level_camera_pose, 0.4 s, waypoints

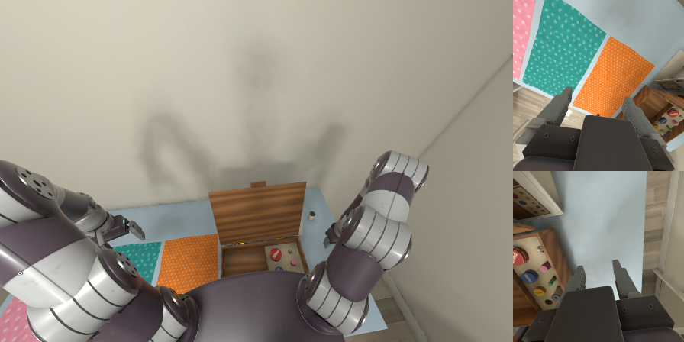R 341 784 294, 0 100 0, 99 1 14, 51. L -452 595 227, 0 100 0, 89 0 46, 94. Base. Camera 929, 0 72 69, 100 0 0
R585696323500600500599501514051 L387649307500600500589500546094 B500500500

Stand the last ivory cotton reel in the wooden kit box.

R581700360
